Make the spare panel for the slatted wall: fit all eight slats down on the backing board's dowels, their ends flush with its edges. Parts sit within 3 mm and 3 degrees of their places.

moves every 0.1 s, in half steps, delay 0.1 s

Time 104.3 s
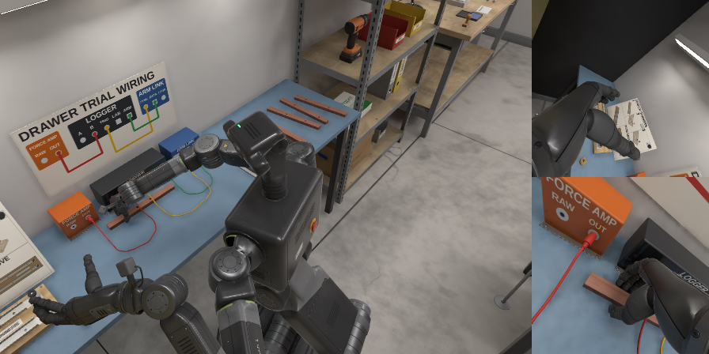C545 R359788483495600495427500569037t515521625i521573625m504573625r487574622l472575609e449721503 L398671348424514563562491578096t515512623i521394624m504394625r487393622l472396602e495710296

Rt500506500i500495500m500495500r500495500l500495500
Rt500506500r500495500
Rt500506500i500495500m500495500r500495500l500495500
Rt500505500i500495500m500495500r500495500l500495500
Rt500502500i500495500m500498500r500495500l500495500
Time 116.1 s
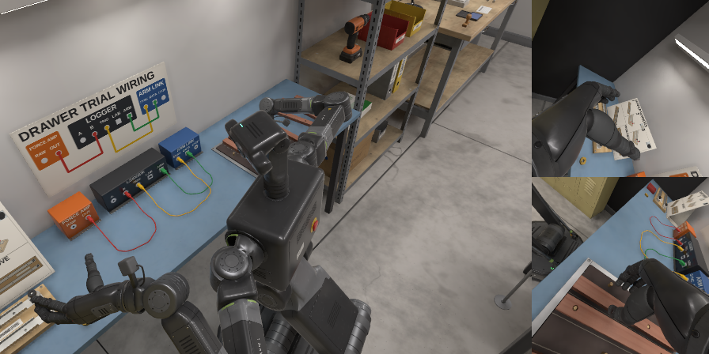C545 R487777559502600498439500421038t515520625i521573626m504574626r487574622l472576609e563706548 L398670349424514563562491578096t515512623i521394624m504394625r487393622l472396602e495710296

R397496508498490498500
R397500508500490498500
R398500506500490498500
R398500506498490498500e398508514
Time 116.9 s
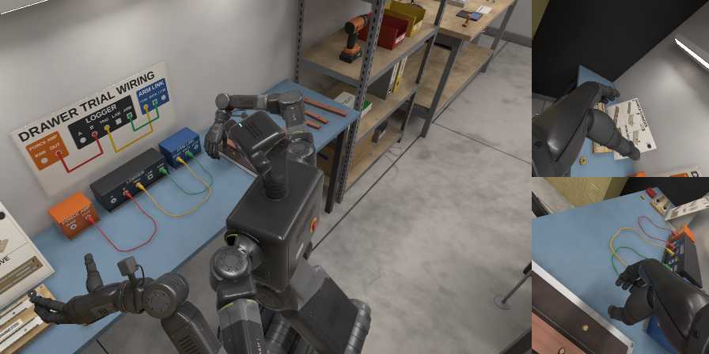C545 R445777562505600496451499413039t515520625i521573626m504574626r487574622l472577609e521711557 L398671349424514563562491578096t515512623i521394624m504394625r487393622l472396602e495710296

R424500506500494498500
R442500505500494498500
R467500503
hold
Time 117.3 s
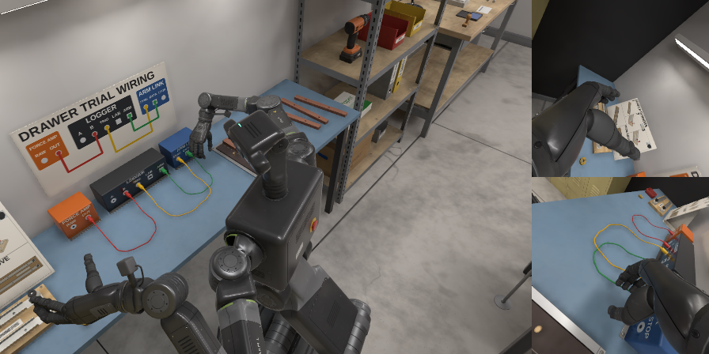C545 R430777563507600496455500410039t515520625i521573626m504574626r487574622l472577609e501714554 L398671349424514563562491578096t515512623i521394624m504394625r487393622l472396602e495710296

R500500502
hold
hold
B499496499
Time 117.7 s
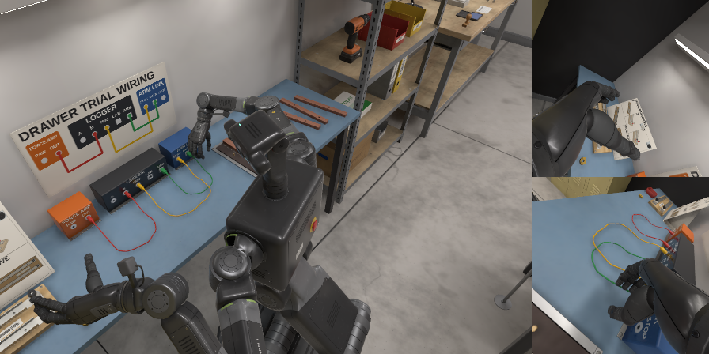C545 R430777563507600497455500410039t515520625i521573626m504574626r487574622l472577609e499714553 L398671349424514563562491578096t515512623i521394624m504394625r487393622l472396602e495710296

B498489496
B497480493
B496471491
B494464488
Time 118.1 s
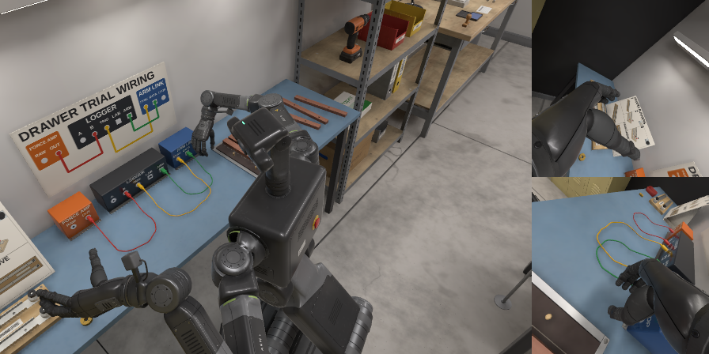C545 R435777569507600497454501411039t515520625i521573626m504574626r487574622l472577609e503714557 L400671354425514564563490577096t515512623i521394624m504394625r487393622l472396602e496710299

B492457486
B491451484
B491445482
B490443480
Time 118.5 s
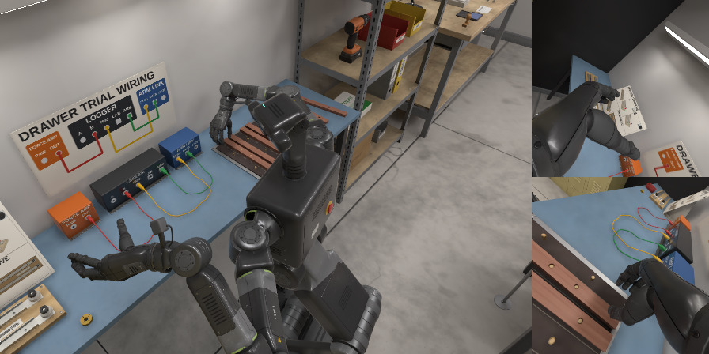C545 R454777588507600496450500413039t515520625i521573626m504574626r487574622l472577609e520714572 L409671376428514567567491574096t515512623i521394624m504394625r487393622l472396602e502710315

B489438479
B488435479
B488434478
B488433478
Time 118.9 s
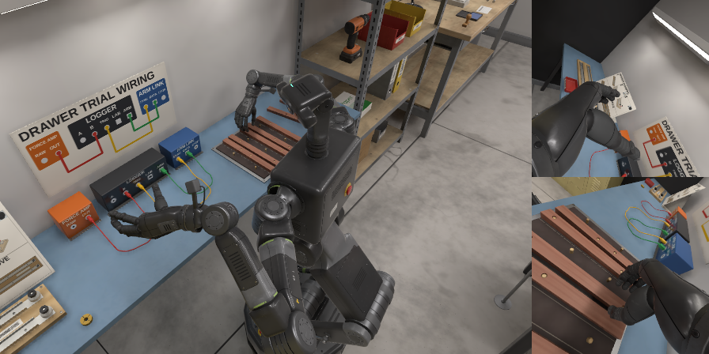C545 R481777613507600496445500417039t515520625i521573626m504574626r487574622l472577609e545714592 L423671404432514572571491570096t515512623i521394624m504394625r487393622l472396602e512710337

B489434478
B489437479
B489441480
B490443481
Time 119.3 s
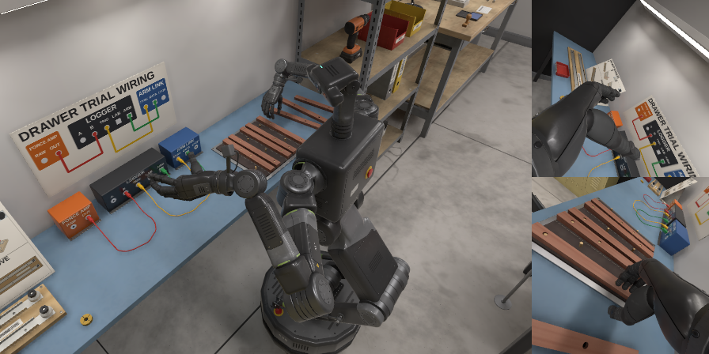C545 R511777638506600495439500420039t515520625i521573626m504574626r487574622l472577609e573714612 L439670433437514576576491565096t515512623i521394624m504394625r487393622l472396602e523710360

B491448483
B492453484
B493461487
B495468489
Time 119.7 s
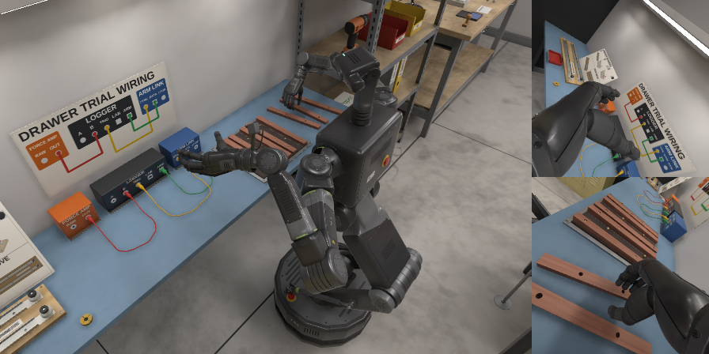C545 R535777655506600495435500424039t515520625i521573626m504574626r487574622l472577609e597714627 L453670455441514579579491561096t515512623i521394624m504394625r487393622l472396602e534710378

B496475492
B497483494
B499492497
hold
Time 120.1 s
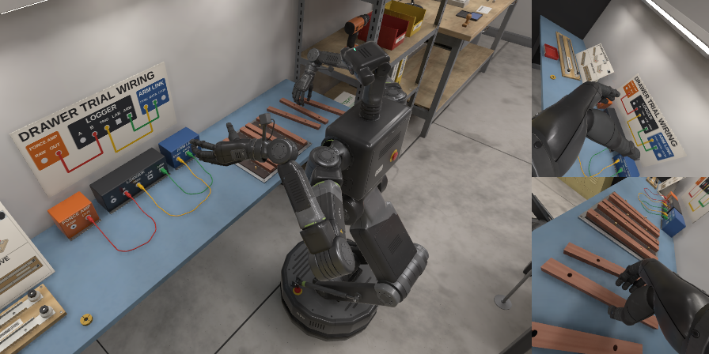C545 R546777663505600495434500425039t515520625i521573626m504574626r487574622l472577609e610714634 L460670464442514581580491559096t515512623i521394624m504394625r487393622l472396602e539710386

hold
hold
hold
R500504502
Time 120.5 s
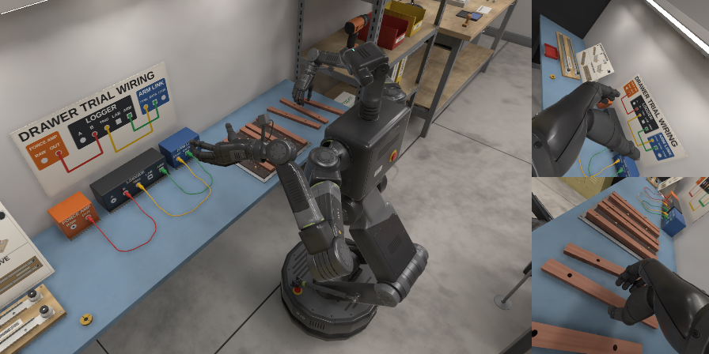C545 R546777662506600495434500425039t515520625i521573626m504574626r487574622l472577609e610714634 L459671463442514581580491559096t515512623i521394624m504394625r487393622l472396602e539710387

R494528497
R489552492500498500500
R491556494
R496544499
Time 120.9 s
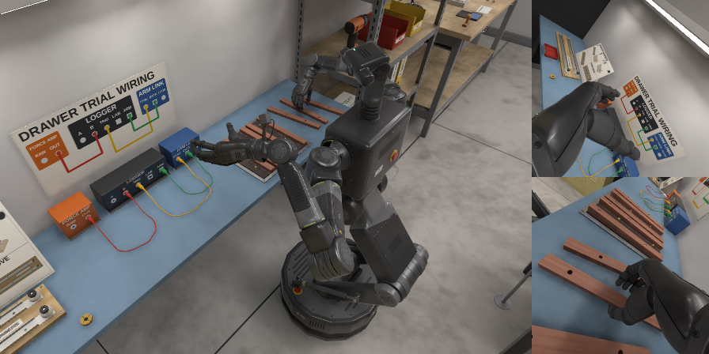C545 R545784661506600495434500425039t515520625i521573626m504574626r487574622l472577609e608717634 L459671463443514581580491559096t515512623i521394624m504394625r487393622l472396602e539710387

R500524500
R500508500
hold
Rt500505500i500496500m500496500r500497500l500498500
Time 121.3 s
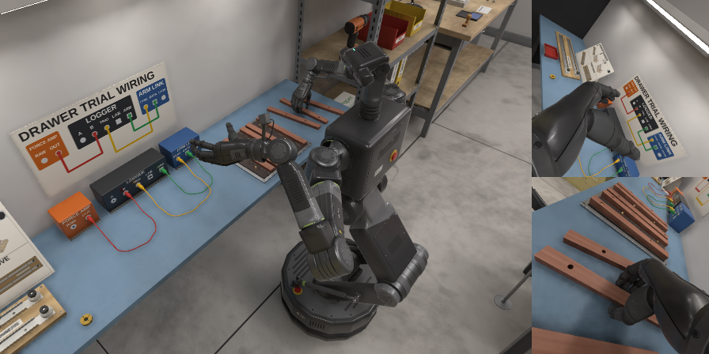C545 R544789661506600495434500425039t515520625i521573626m504574626r487574622l472577609e607720633 L459671463443514581580491559096t515512623i521394624m504394625r487393622l472396602e539710387

Rt500507500i500494500m500494500r500495500l500495500
Rm500494500
Rt500506500i500494500m500494500r500495500l500495500
Rt500505500i500494500m500494500r500495500l501495500
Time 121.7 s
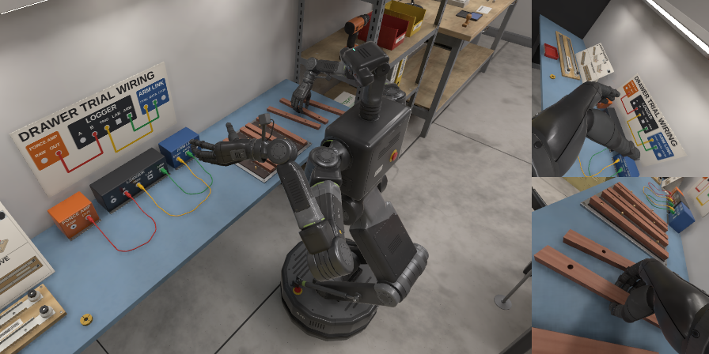C545 R544789661506600495434500425027t515526625i521568626m504568626r487570622l472572609e607720633 L459671463443514581580491559096t515512623i521394624m504394625r487393622l472396602e539710387

Rt500502500i500496500m500494500r500495500l501495500
R500500502t500505499i499497499m500498499r500493500l500492500
Rt501514496i499494498m500498498
Rt502523492i499490496m500496497r501498499
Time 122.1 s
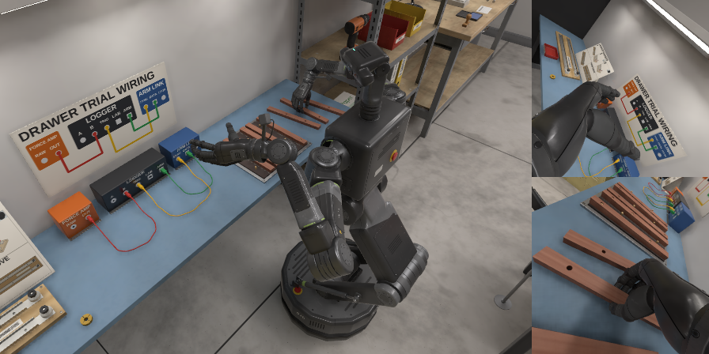C545 R544788661506600495434500425024t515526625i521565626m504565626r487564622l472565609e607720633 L459671463443514581580491559096t515512623i521394624m504394625r487393622l472396602e539710387

Rt502524492m500495498r501496499
R500498500i500487496m500494498l500499500
R500484500r500496499
R500468502t500521493
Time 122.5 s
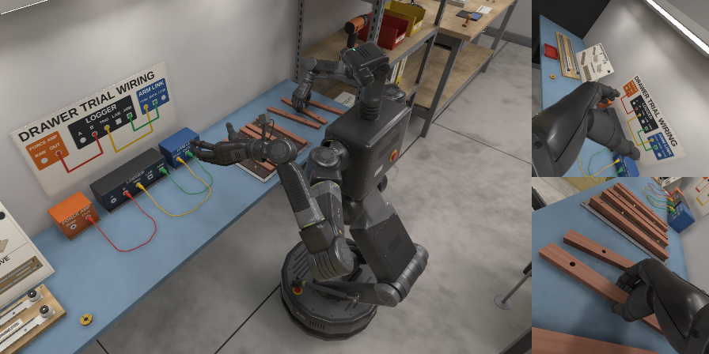C545 R544788661506600495434500424022t517529624i521566625m504565625r487564622l472562609e607720633 L459671463443514581580491559096t515512623i521394624m504394625r487393622l472396602e539710387

R498456502m501494498r500496499
R498456500
R498470500
hold
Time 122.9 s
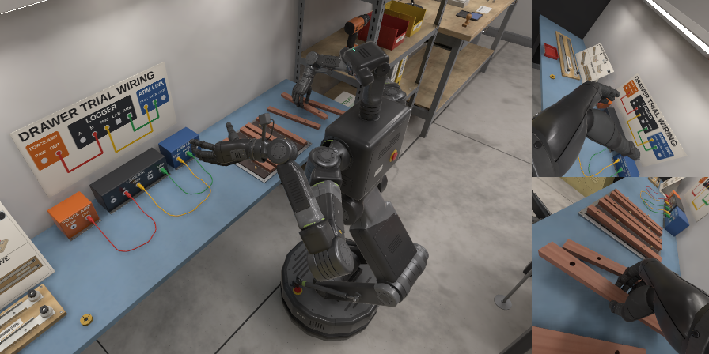C545 R544780661506600495434500425022t517529624i521565625m504565625r487564622l472561609e609717634 L459671463443514581580491559096t515512623i521394624m504394625r487393622l472396602e539710387

hold
R500500502500500502500
hold
hold
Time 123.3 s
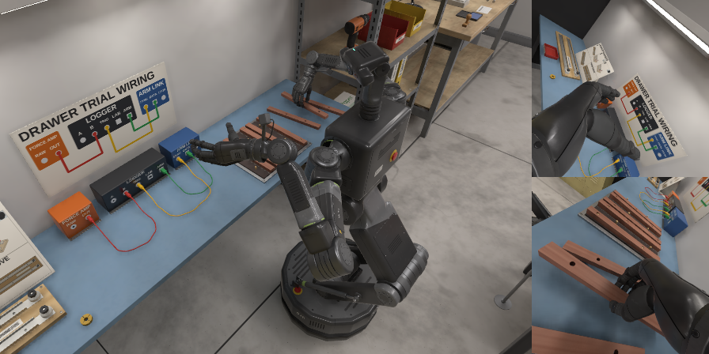C545 R544780661505600495434500425022t517529624i521565625m504565625r487564622l472561609e609717634 L459671463443514581580491559096t515512623i521394624m504394625r487393622l472396602e539710387

R498498500
Rt498522493r501495498
R496496497500506500500e508490501
R491494491500518500500
R488492486500530500500
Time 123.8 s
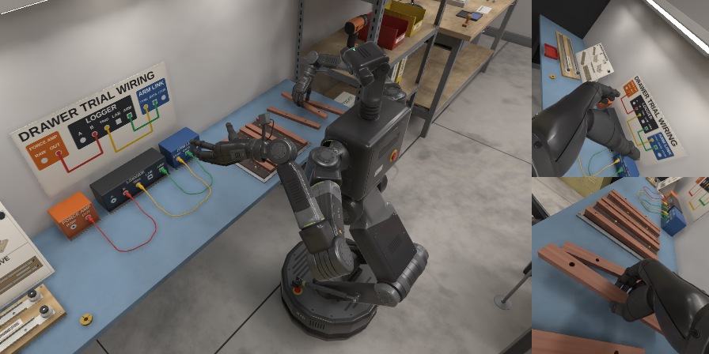C545 R544779661505600495432500427022t516528624i521565625m504565625r487564622l472561609e610716634 L459671463443514581580491559096t515512623i521394624m504394625r487393622l472396602e539710387

R487492482500536500500
R487492480500538500500
R485492479500538500500
R485494479500540500500
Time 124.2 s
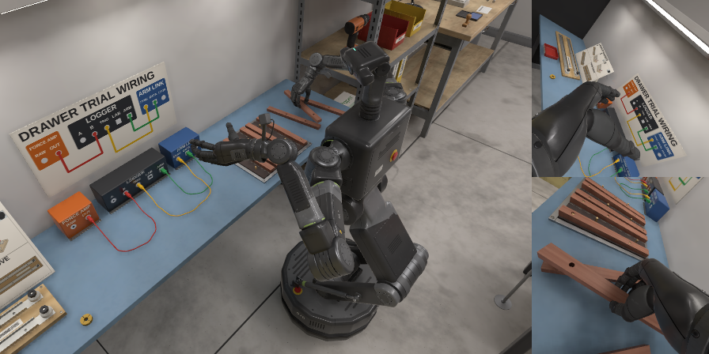C545 R541778657504600494415500447022t516528625i521565625m504565625r487564622l472561609e619714634 L459671463443514581580491559096t515512623i521394624m504394625r487393622l472396602e539710387

R485494479500540502500e539484498
R485496479500538502500
R483496479500538500500
R483496479500538500500
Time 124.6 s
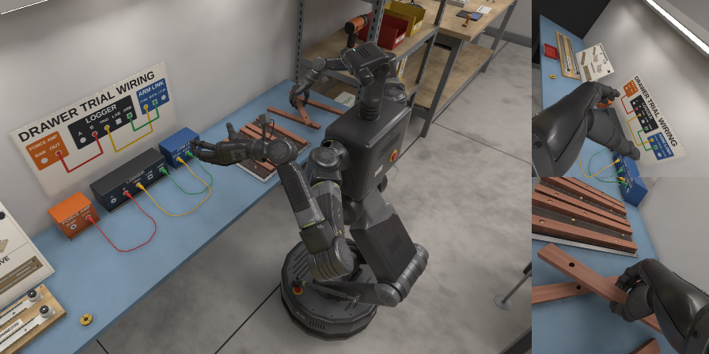C545 R538777652502600493404500473022t516528625i521565625m504565625r487564622l472561609e627711634 L459671463443514581580491559096t515512623i521394624m504394625r487393622l472396602e539710387

R483496479500538500500
R485498479500540500500
R485498477500540500500
R485498479500538500500
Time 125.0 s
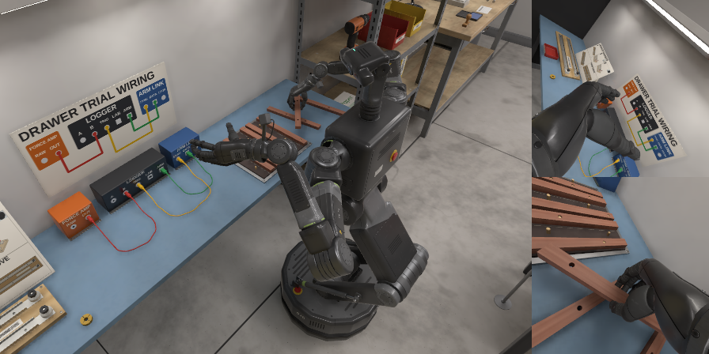C545 R535777647500600493400500501022t516528625i521565625m504565625r487564622l472561609e630709633 L459671463443514581580491559096t515512623i521394624m504394625r487393622l472396602e539710387

R483498479500538500500e500480500
R483500479500538500500e494482501
R483500477500540500500
R483502479500540500500
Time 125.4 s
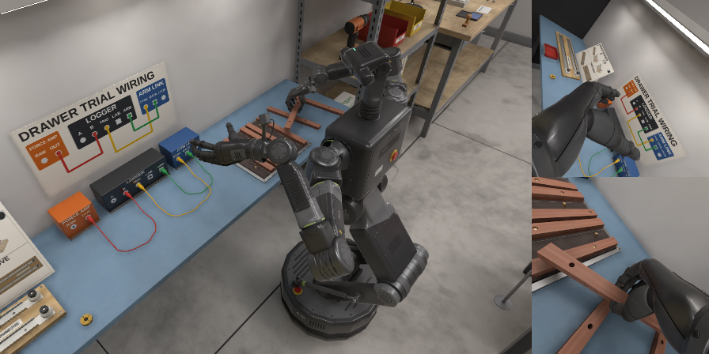C545 R532776643498600494404500528022t516528625i521565625m504565625r487564622l472561609e630705633 L459671463443514581580491559096t515512623i521394624m504394625r487393622l472396602e539710387

R483500479500540500500
R483498479500540500500
R483498479500540500500
R483498481500538500500
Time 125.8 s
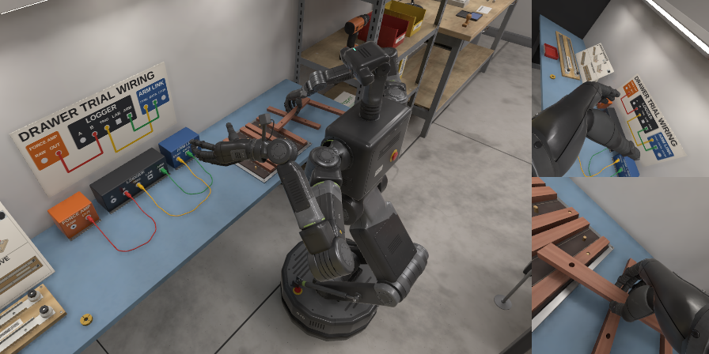C545 R528777638496600495416500554022t516528625i521565625m504565625r487564622l472561609e627706634 L459671463443514581580491559096t515512623i521394624m504394625r487393622l472396602e539710387

R483500479500538500500
R483500479500538500500e457504503
R483502479500540500500e451504502
R483500479500540500500e451500502
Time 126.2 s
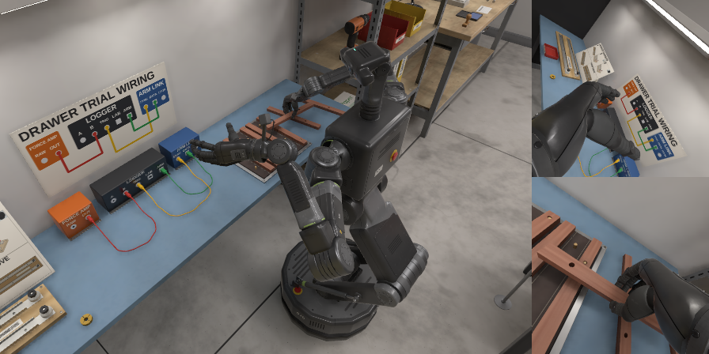C545 R525777633495600497434499575022t516528625i521565625m504565625r487564622l472561609e619708635 L459671463442514581580491559096t515512623i521394624m504394625r487393622l472396602e539710387

R483500479500538500500
R485498479500538500500t498522493i499488497m500495499
R485500479500538500500
R483500479500538498500
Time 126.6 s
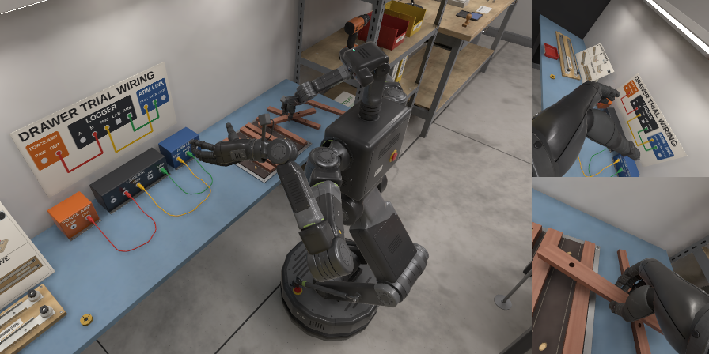C545 R522777629494600498458499591022t516528625i521565626m504565626r487564622l472561609e609709635 L459671463442514581580491559096t515512623i521394624m504394625r487393622l472396602e539710387

R483500479500538498500
R483500479500538500500
R485500479500538500500e442506484
R485500479500538500500e442504483
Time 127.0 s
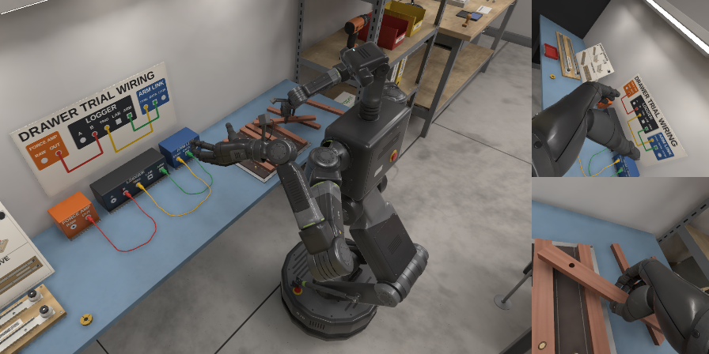C545 R518777624494600500485499599022t515528625i521565626m504565626r487564622l472561609e596711633 L459671463443514581580491559096t515512623i521394624m504394625r487393622l472396602e539710387

R485500479500538500500
R485502479498540500500
R485502479498538500500
R483502479500538500500
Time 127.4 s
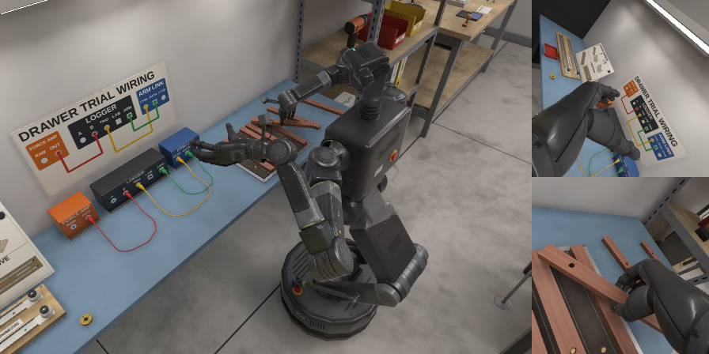C545 R515777619494600502514499599022t515528625i521565626m504565626r487564622l472561609e585713629 L459671463443514581580491559096t515512623i521394624m504394625r487393622l472396602e539710387

R485502479500538498500e444498473
R485504481500538500500e446478473
R485504481500538500500e446470471
R487504482500538500500e450476470
